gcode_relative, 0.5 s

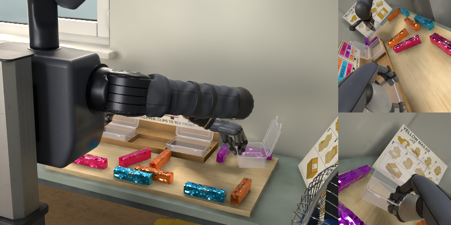R 584 -382 84, 9 -36 -93, 22 -90 37, 0, tips 15 39 124, 23 51 126, 6 53 125, -10 40 61, -21 40 55. L 551 151 115, 0 0 -100, 0 100 0, 45, tips 15 -17 125, 24 -77 126, 7 -76 126, -10 -40 66, -21 -39 60. Base. Camera -897 -731 701, 88 36 -31, 39 -92 4

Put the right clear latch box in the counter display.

T1 G91 G1 X-0.9 Y54.1 Z70.8 A0.2 B-0.1 C11.2 S0.0
T1 M100 (ring) 0.2 1.6 -4.0
T1 M100 (little) -1.1 1.0 -2.2
T2 G91 G1 X0.0 Y0.0 Z0.0 A0.0 B0.0 C0.0 S44.4
